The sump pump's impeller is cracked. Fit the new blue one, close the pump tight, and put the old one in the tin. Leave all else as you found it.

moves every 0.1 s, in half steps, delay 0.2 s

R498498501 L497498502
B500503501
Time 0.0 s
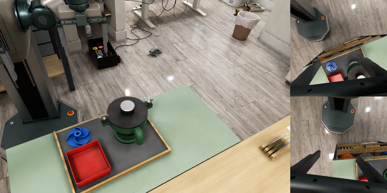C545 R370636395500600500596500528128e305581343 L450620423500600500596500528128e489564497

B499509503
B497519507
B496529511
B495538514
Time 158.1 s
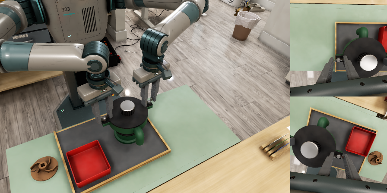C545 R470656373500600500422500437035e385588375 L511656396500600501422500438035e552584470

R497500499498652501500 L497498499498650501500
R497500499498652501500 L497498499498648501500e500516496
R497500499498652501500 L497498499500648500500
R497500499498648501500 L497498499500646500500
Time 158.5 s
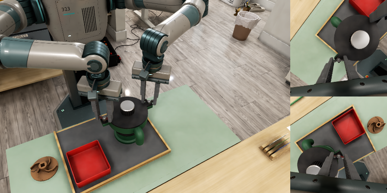C545 R470656373500600500404500528035e385584376 L511656396501600500404500528035e553588470

R497500499498612501500e509480507 L497498499500612500500
R497498499500564500500 L497498499500566500500
hold
hold
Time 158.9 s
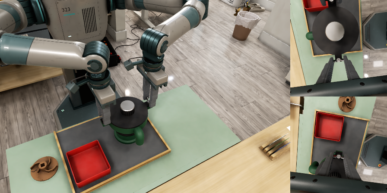C545 R471656373500600500455500589035e385580377 L511656396501600500454500589035e553590470

hold
hold
R497498499500500500510 L496498500500500500510
R497498499500500500509 L496498500500498500509
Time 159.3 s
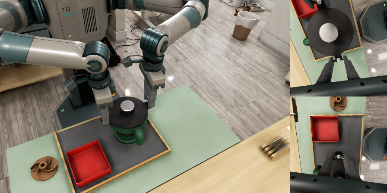C545 R471656373500600500465500594035e386579377 L511656396501600500465500594035e553590469

hold
hold
R499498503500480500500 L499498503500482500500
R499498503500438500500 L499498503500438500500
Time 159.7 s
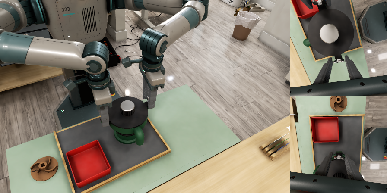C545 R470656372500600500465500594044e385579377 L510656395501600500464500593044e553590469

R499498503500394500500 L499498503500396500500
R499500503500366500500 L499498503500366500500
R499498503500354500500 L498498501500356500500
R498498501500352500500 L499498503500352500500e496484500
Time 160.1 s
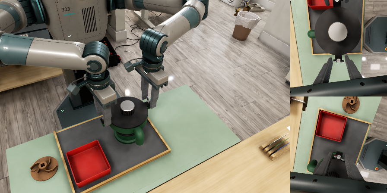C545 R470656372500600500433500574044e385581377 L511656396501600500433500574044e553590469

R498498501500352500500 L499498503500350500500
R497498502500352500500e502520496 L498496501500350500500
R499498503499350498500 L498496501500350500500
R499498503499350498500 L498496501499352498500
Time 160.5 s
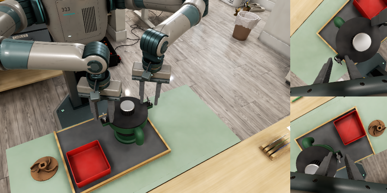C545 R470656372500600500400500499044e385585375 L511656396500600501400500499044e552587470

R499498503500350500500 L499498503499352498500e493478500
R498498501500352500500 L499498503500352500500
R499498503500352500500 L499496503500350500500
R499498503500350500500 L499498503500350500500
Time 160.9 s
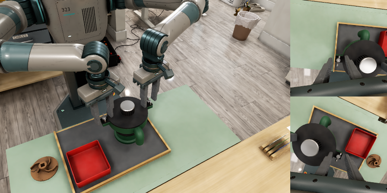C545 R470656372500600500435500424044e385588375 L511656396500600500435500424044e552584470

R499498503500350500500e503516498 L498498501500350500500e487472498
R498498501500380500500 L498496501500380500500
R498498501500426500482 L499498503500426500482
hold
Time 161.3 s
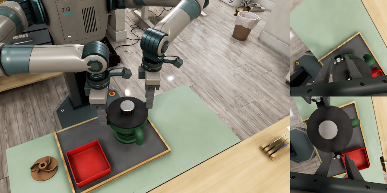C545 R470656373500600500505500400044e385591374 L511656396500600500505500400044e551579471

hold
hold
hold
R499498503500530500500 L499498503500530500500
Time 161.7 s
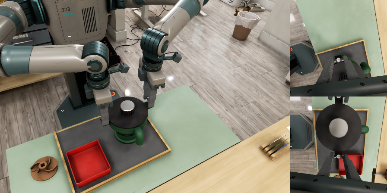C545 R470656373500600500536500407035e385592374 L511656396500600500536500407035e550577471

R499498503500576500500 L499498503500576500500
R501498502500618500500 L499498503500618500500
R500498500500640500500 L501498502500640500500
R500498500500646500500e502484503 L501498502500646500500
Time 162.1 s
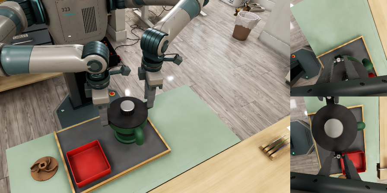C545 R470656373500600500513500401035e385591374 L511656396500600500513500401035e550578471

R500498500500648500500 L500498500500648500500
R500498500500648500500 L500498500500648500500
R500498500500650500500 L500498500500648500500
R500498500500650500500 L500500500500648500500e501522495
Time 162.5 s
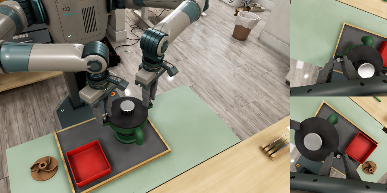C545 R470656373500600500436500423035e385589375 L511656396500600501436500423035e551582470

R500498500498650501500 L500500500500650500500
R499498498498650501500e506480506 L499500498498650501500
R497498499498648501500 L497500499498650501500
R497498499498648501500 L497500499498648501500
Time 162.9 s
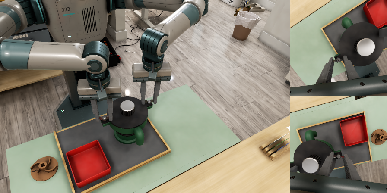C545 R470656373500600500400500498035e385586375 L511656396500600501400500498035e552586470

R497498499498648501500e507476508 L497500499500648500500
R497498499500644500500 L497500499500644500500
R497498499500608500500 L497500499500608500500
hold
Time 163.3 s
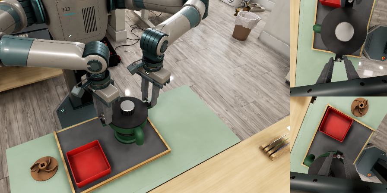C545 R471656373500600500433500574035e385582376 L511656396501600500433500574035e553589470

hold
hold
hold
hold
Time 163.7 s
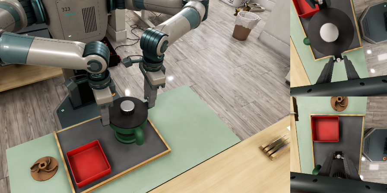C545 R471656373500600500463500593035e385580377 L511656396501600500463500593035e553591469

R496498500500500500510 L496498500500500500510
R496498500500500500509 L496498500500500500509
hold
hold
